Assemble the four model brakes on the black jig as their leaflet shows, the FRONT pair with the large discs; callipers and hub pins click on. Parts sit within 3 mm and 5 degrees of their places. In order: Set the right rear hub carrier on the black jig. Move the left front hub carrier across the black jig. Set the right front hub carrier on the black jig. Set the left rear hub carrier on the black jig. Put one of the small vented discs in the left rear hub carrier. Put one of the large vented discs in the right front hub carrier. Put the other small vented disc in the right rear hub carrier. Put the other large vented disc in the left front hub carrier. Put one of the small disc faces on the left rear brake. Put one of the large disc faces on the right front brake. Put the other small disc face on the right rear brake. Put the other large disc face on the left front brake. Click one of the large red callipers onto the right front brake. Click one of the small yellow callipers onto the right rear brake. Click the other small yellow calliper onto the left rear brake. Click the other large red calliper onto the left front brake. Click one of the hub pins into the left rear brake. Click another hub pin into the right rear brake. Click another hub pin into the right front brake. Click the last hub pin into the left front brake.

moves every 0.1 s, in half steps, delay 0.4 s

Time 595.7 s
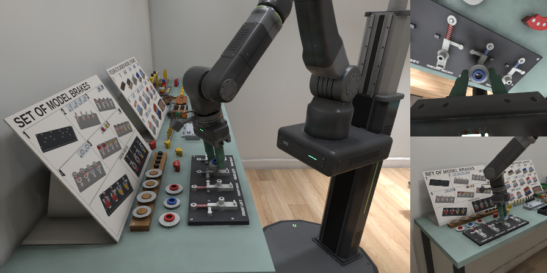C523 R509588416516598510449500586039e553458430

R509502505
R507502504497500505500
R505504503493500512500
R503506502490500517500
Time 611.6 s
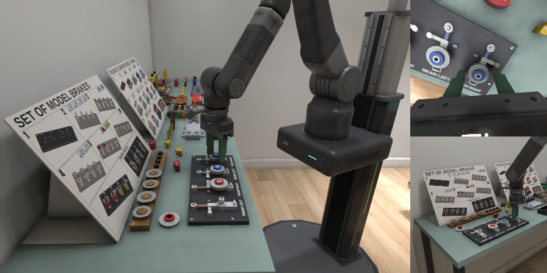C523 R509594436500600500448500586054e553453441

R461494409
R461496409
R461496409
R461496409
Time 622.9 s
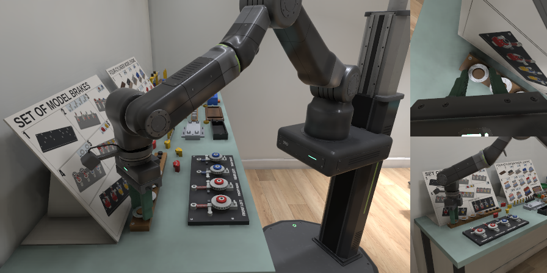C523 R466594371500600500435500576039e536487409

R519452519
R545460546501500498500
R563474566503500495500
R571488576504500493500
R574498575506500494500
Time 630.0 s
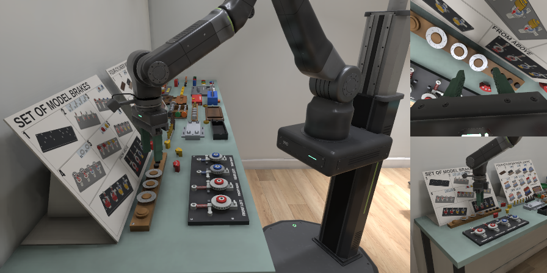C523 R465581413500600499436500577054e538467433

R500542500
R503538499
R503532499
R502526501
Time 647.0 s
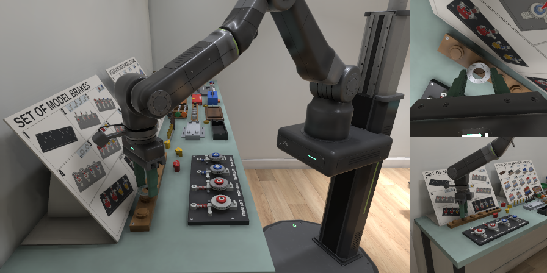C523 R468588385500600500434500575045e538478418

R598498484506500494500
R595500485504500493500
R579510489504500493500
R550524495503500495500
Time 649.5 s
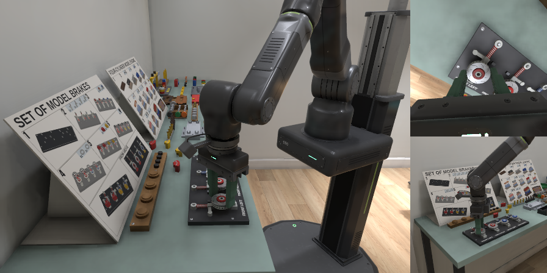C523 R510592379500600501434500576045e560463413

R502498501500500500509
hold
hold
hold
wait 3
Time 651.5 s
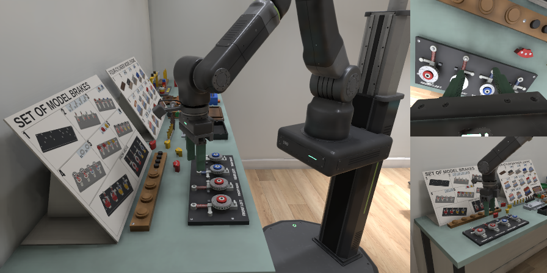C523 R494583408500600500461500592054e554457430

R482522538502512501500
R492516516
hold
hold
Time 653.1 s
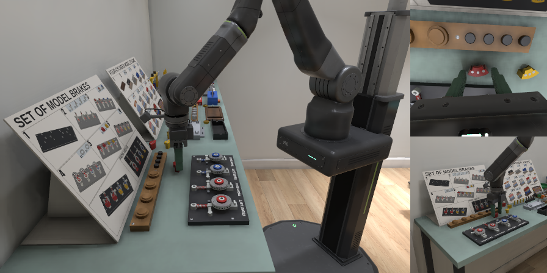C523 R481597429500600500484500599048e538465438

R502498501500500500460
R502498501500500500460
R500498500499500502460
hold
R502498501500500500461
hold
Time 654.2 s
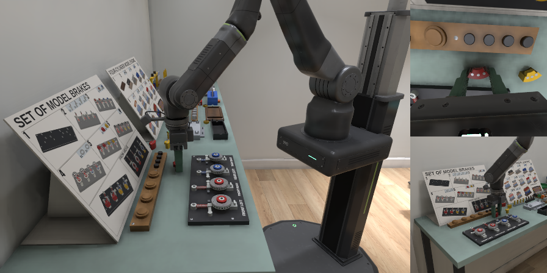C523 R481598429500600500484500599039e537466437

R575472438501508498500
R581492432501510498500
R585500430500510500500
R585500430498508499500
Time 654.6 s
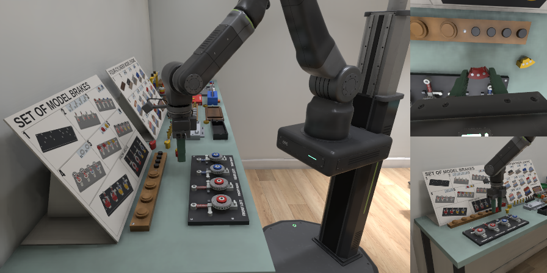C523 R485587426500600500486500599039e545459439

R584500431498508499500
R568510441498508499500
R547528461498506499500
R525532482
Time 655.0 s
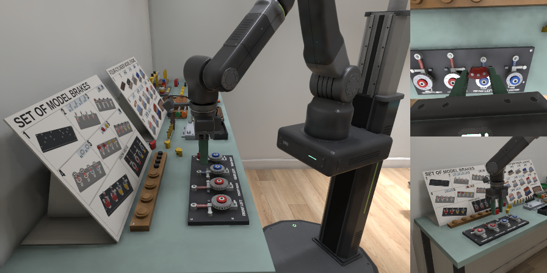C523 R502584411500600501493499600039e558454432

R509516496
R503502499500500500500
hold
R501498503
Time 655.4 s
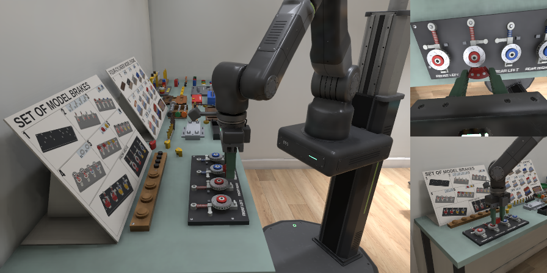C523 R517587398500600501499499600039e565453425

hold
hold
R501498503
hold
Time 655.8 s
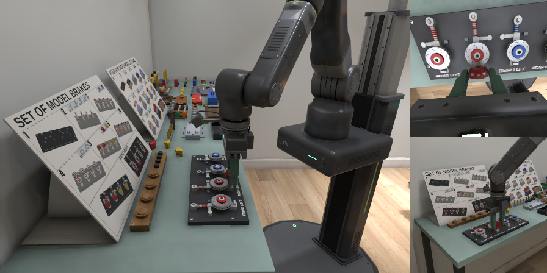C523 R518589397500600500499500600039e564454423

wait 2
R502504504
R502510504
R502512501
R500508500
R499504502
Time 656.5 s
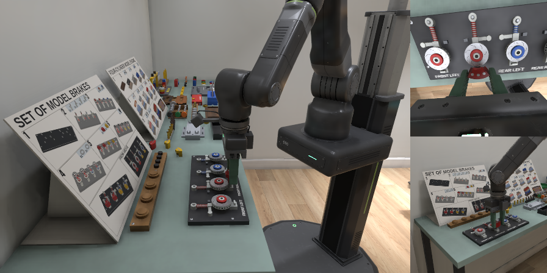C523 R518589398500600500499500600039e564454424

R499502502
R499502502
R496504502
R499508502
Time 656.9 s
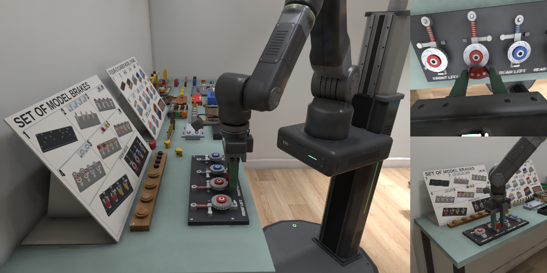C523 R518591398500600501499499600039e563456422

R501512503
R501520503
R502520501
R501518503
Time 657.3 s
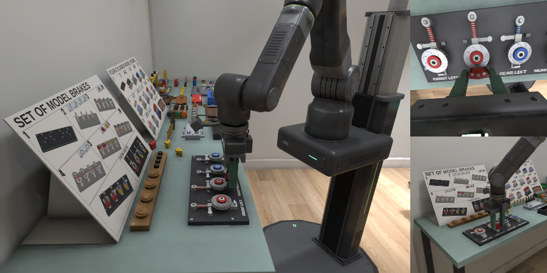C523 R518592398501600500499500600039e562456422

R501516503
R501508503
R502502504
R502496504
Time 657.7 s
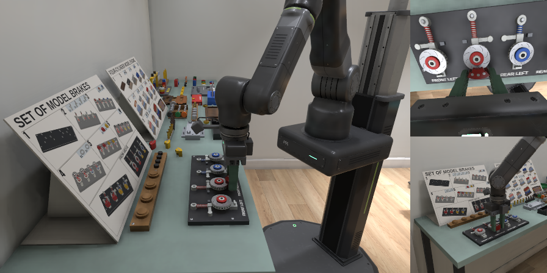C523 R518593398500600500499500600039e562457421

R502492504
hold
hold
hold
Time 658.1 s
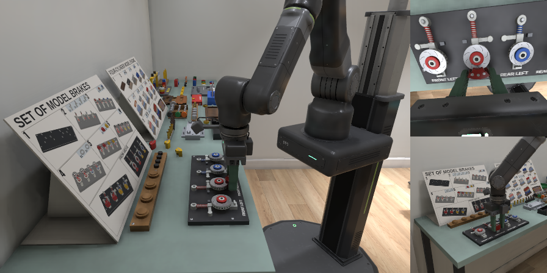C523 R518593398500600500499500600039e562457422

R501502503
R501506503
hold
hold
R501500503500500500510
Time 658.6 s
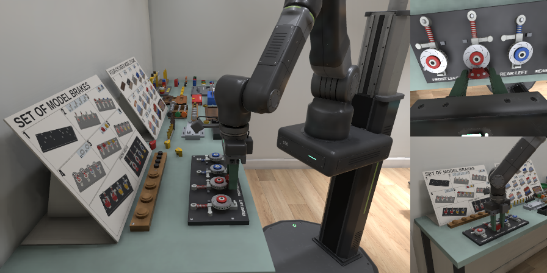C523 R518592398500600500499500600039e562456422

R501500503500500500509
hold
hold
hold
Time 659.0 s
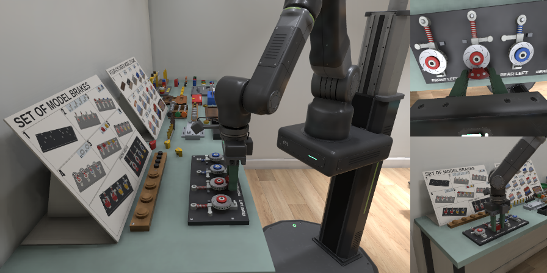C523 R518593398500600500499500600039e562456422

hold
hold
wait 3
R503500499
hold
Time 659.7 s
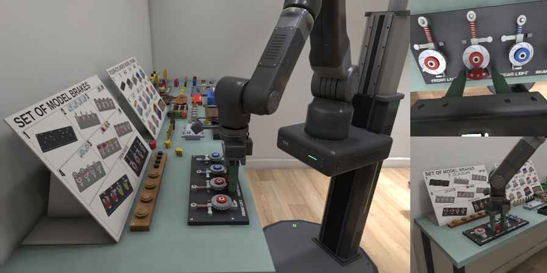C523 R518593398500600500499500600048e562457421

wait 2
R501476503
R497456510
R481456535500492500500
R462468559500484500500
R451480573500482500500
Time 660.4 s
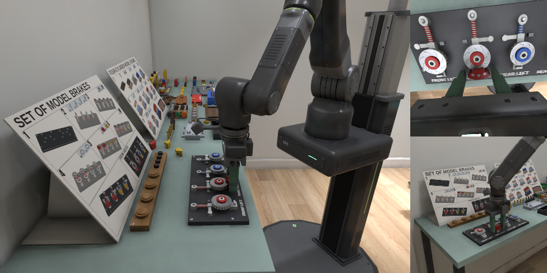C523 R518593398500600500499500600048e562457421

R449490581500480500500
R449496584500480500500
R450496582502480501500
R449496581502480501500
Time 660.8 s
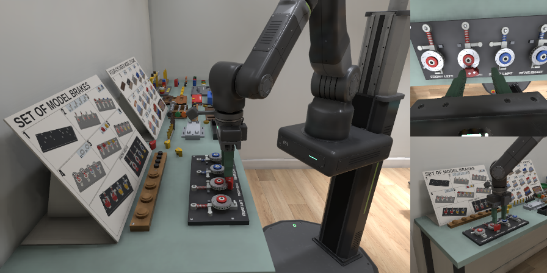C523 R513585405500600500493500600048e563452429

R449496581500480500500
R449496581499480502500
R449496581501480503500
R449496581502480501500
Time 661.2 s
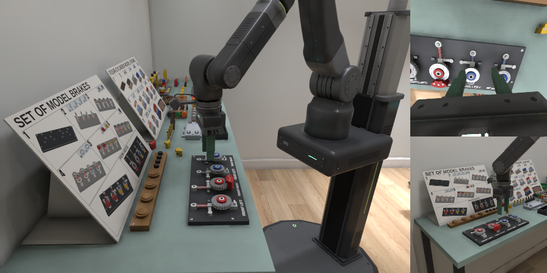C523 R502584422501600500477500597048e556452438

R451498578502482501500
R465510558502486501500
R479520534500490500500
R492516514
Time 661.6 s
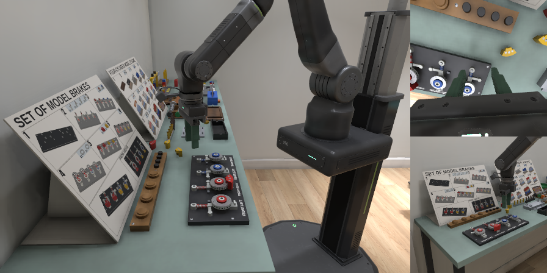C523 R490583440500600500462500593048e549453447

R500504504
hold
hold
hold
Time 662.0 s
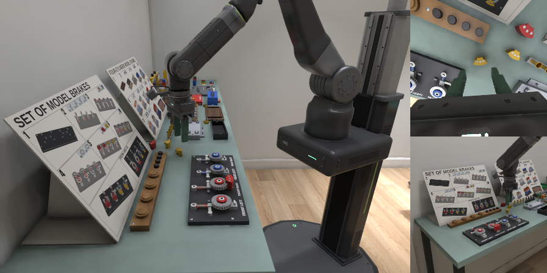C523 R481585453500600500452501588048e542457453

hold
hold
R502500497
hold
hold
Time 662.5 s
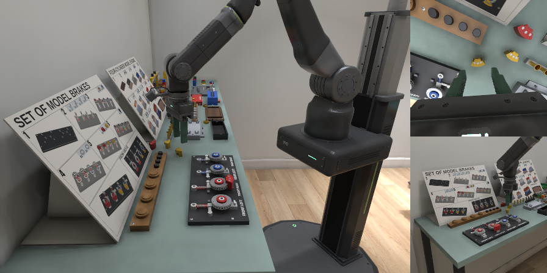C523 R481586454500600500452500588048e542457453

R502498501
hold
R502508501500500500493
R503526499
R503540499
R502540501
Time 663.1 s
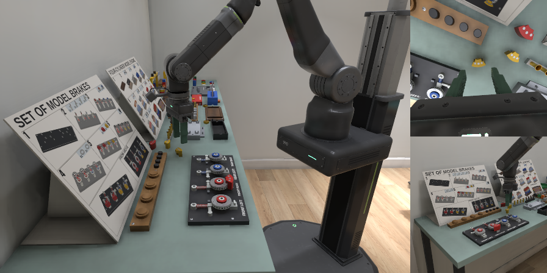C523 R481586453500600500452500588048e542458453

R502536501
R503530499
R503520499
hold
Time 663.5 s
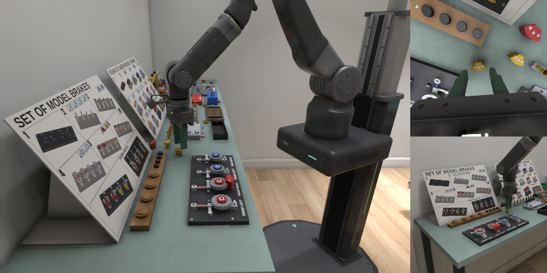C523 R481593453500600500452500588041e538460452

hold
hold
R500500500502500501460
hold
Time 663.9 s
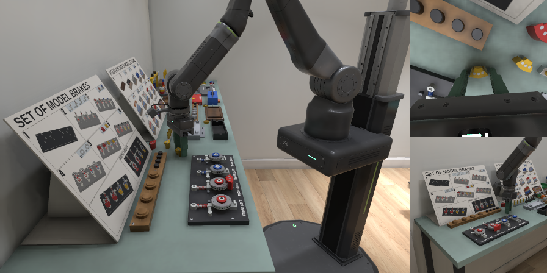C523 R481598453500600500452500588041e534464451

R503498499
hold
hold
hold
R502486501
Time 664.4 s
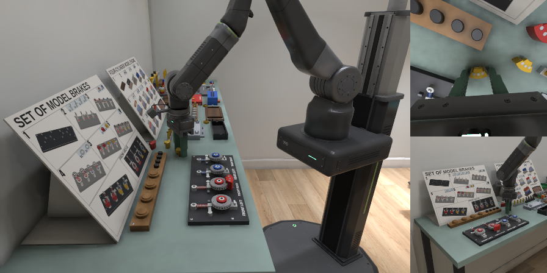C523 R481599453500600501452500588033e534464451

R502464501
R512446496499504502500
R530434485500512500500
R553442474500520500500
R573468465498526499500
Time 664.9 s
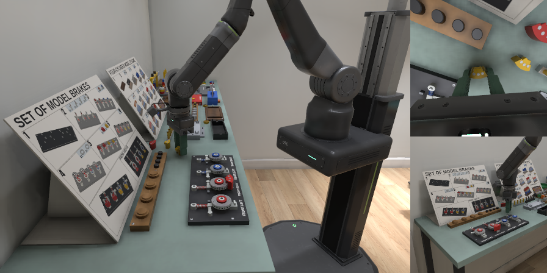C523 R481596454500600501452500588032e535463451

R584488457498532499500
R590496456499534497500
R590498456501532498500
R589502458500532500500
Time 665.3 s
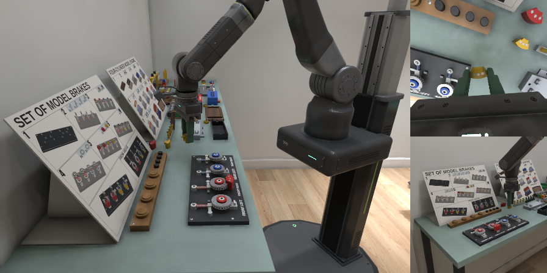C523 R489584449499600500462500593032e546454451

R573512467498528499500
R546528479498518499500
R522530490498508499500
R508514498
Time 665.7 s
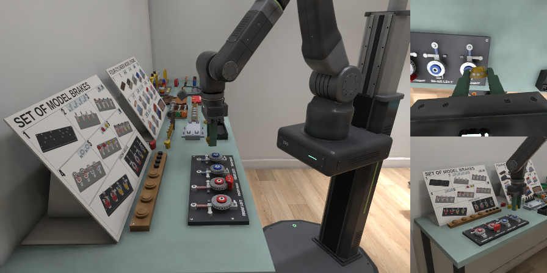C523 R509584440500600501487499599032e558448447

hold
hold
hold
hold
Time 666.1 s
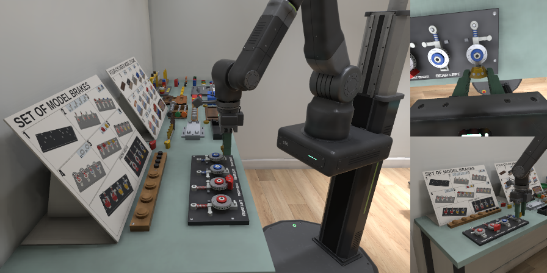C523 R517589436500600500498500600032e561448443

R499500502
hold
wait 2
R502506501
R502512501
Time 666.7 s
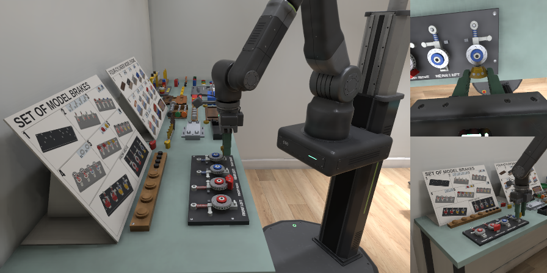C523 R517589436500600500498500600032e560448443

R502510501
R500508500
hold
R498502499
R497502501
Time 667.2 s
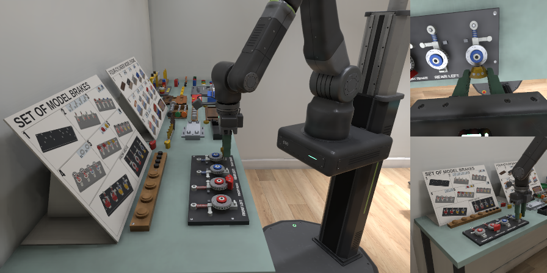C523 R517590436500600500498500600032e559449442

R499502502
R499506502
R502512501
R503520502
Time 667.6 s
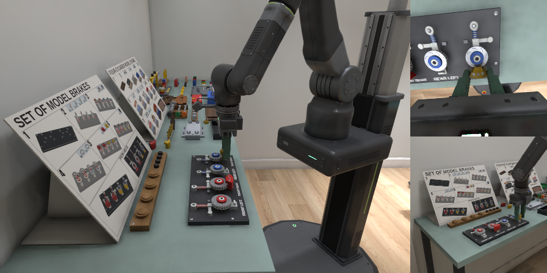C523 R517592436500600500498500600032e558450441

R503524502
hold
hold
R502506501501500498500
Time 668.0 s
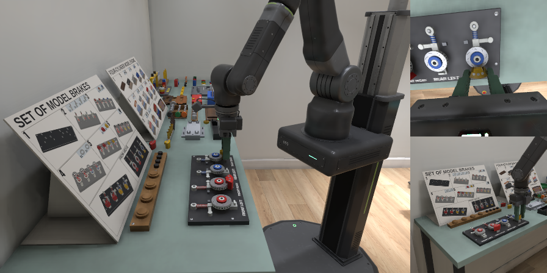C523 R517592436500600499498501600032e557450441

R502498501
R502494501
R502490501
hold
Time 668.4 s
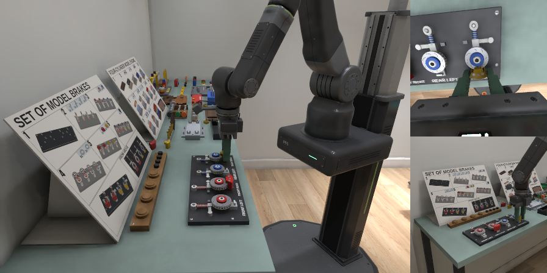C523 R517593436500600499498501600032e556451440

hold
hold
R502504501
R502508501
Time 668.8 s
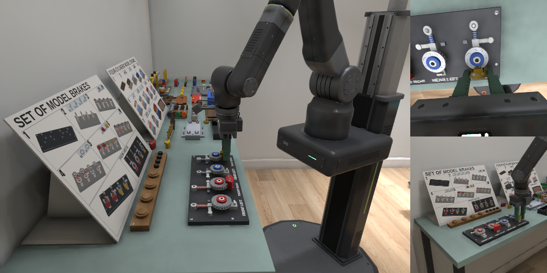C523 R517593436500600500498500600032e557451441

R502506501
hold
hold
R502500501500500500510
